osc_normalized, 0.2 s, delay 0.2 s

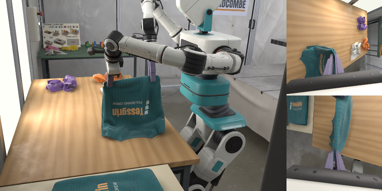R 348 73 234, -1 34 -94, 1 -94 -34, 7. L 554 85 232, 0 -58 -81, 0 -81 58, 7. Base. Camera 730 1274 606, -25 -91 -34, -96 26 3

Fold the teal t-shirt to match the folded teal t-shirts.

[0.000, -0.132, -0.109, -0.047, -0.002, 0.005, 0.92, -0.001, -0.136, -0.111, -0.019, -0.004, 0.000, 0.92, 0.000, 0.000, 0.000]
